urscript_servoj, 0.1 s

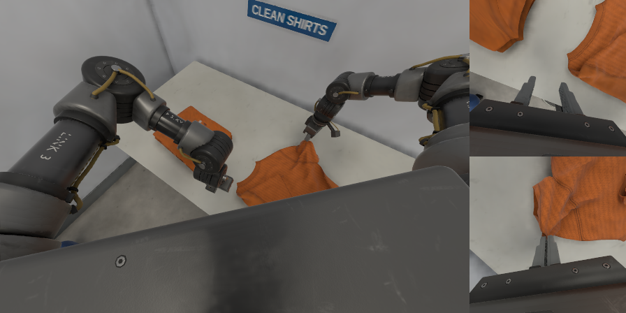R joints 81 53 -117 87 -56 -3 94, 482 -452 104, 0 0 -100, -51 86 0, 2. L joints 85 -10 -121 118 -68 -28 0, 333 3 142, 17 -5 -98, -59 -81 -6, 48. Torso joints 887. Base. Head -12 62. Camera 113 -14 763, 46 -10 -88, -21 -98 0
servoj([1.4203, 0.9270, -2.0387, 1.5257, -0.9824, -0.0610, 1.6358]) # right
rq_move(250) # right
servoj([1.4879, -0.1762, -2.1191, 2.0511, -1.1835, -0.4804, -0.0049]) # left
rq_move(144) # left
set_torso([0.887])
set_base([0.000, 0.000, 0.0000])
set_head([-0.2087, 1.0816])

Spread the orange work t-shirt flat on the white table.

servoj([1.3896, 0.9182, -2.0354, 1.4754, -0.9523, -0.0570, 1.6282]) # right
rq_move(243) # right
set_base([0.000, 0.000, 0.0003])
